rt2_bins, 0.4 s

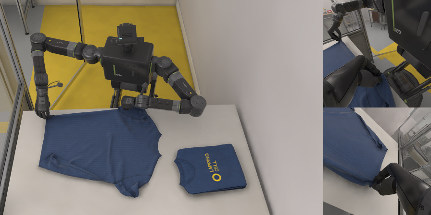R 431 -388 848, 3 1 -100, 96 27 3, 0, tips 15 40 124, 21 54 126, 5 50 125, -13 47 122, -28 49 110. L 248 59 873, -48 4 -88, 8 100 0, 0, tips 15 -38 125, 21 -50 125, 2 -48 125, -12 -47 122, -28 -49 109. Base. Camera 1601 350 2465, -65 -5 -76, -16 98 8

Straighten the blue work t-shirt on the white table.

0 136 130 138 127 136 128 255 128 128 128 128 128 128 128 128 128 128 128 128 128 128 128 140 131 151 126 117 126 255 128 128 128 128 128 128 128 128 128 128 128 128 128 128 128 128 128 128
